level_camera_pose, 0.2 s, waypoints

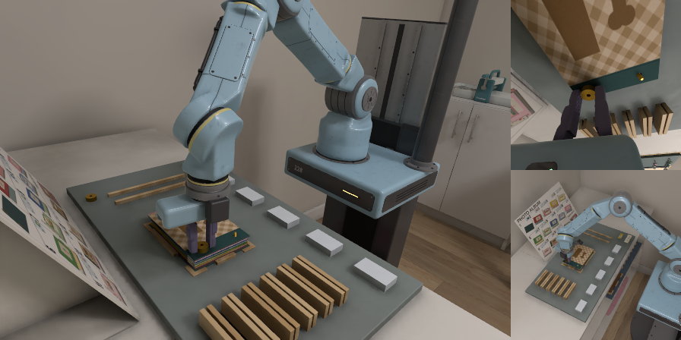R -57 353 486, 0 100 -1, 84 0 54, 21. Base. Camera 410, 3 41 91, 100 -6 0
R486588371500600499584500554021 B500500500

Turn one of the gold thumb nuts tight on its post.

R486588370500600500600500509015
